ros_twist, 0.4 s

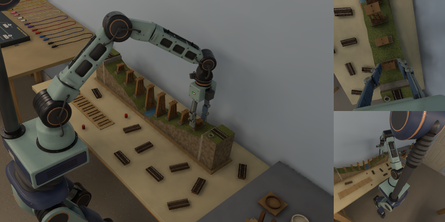R 553 -218 153, 0 -1 -100, 100 0 0, 54. Base. Camera -370 -1013 1112, 54 58 -61, 76 -65 6

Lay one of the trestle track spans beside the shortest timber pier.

twist: {linear: {x: 0.000, y: -0.052, z: 0.112}, angular: {x: 0.02, y: 0.00, z: -0.14}}
gripper: {position: 0.052}
cmd_vel: {linear: {x: 0.000, y: 0.000}, angular: {z: 0.000}}
